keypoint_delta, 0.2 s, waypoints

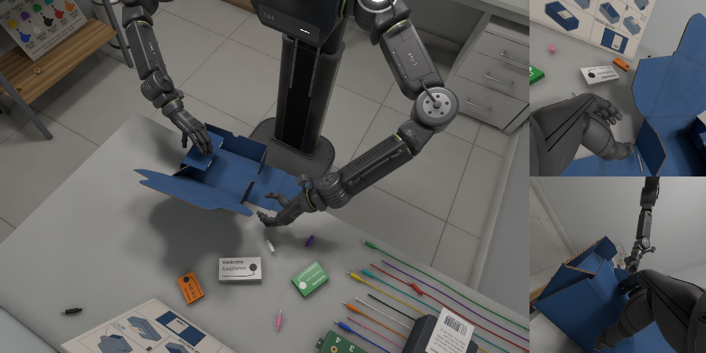R -175 866 598, 6 88 -48, 88 -28 -39, 78, tips 12 -6 104, 17 87 105, 4 83 105, -11 85 102, -23 85 87. L 27 872 416, -70 47 54, 36 -42 83, 39, tips 13 -14 104, 18 -65 105, 3 -67 105, -10 -67 102, -23 -69 92. Base. Camera 1740, 3 86 50, 100 -3 0

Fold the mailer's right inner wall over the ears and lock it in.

R500518495499495504474514512t500500500i503466501m501489500r500500500l500500501 L485519503493485504490490497t500502500i501499500m500500500r500500500l500501500 B500500500
